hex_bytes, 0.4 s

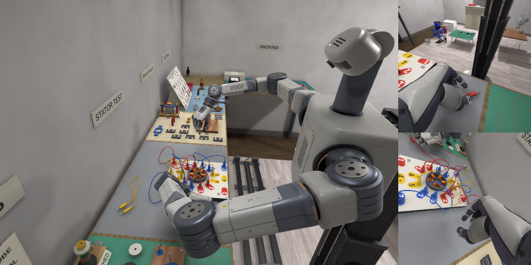R 33 588 1082, 0 100 0, -71 0 -71, 8, tips 15 30 124, 15 63 125, 7 44 74, -10 40 66, -21 39 59. L 63 702 576, 35 79 -51, -82 0 -57, 9, tips 16 -30 124, 15 -64 125, 7 -43 74, -10 -41 66, -21 -39 60. Base. Camera 744, 2 48 88, 100 -3 0

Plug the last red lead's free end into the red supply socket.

800800800800800800EAA8008008008008008008008008008008008008008008007F48008BB800800800E84800800800800800800800800800800800800800800800800800800
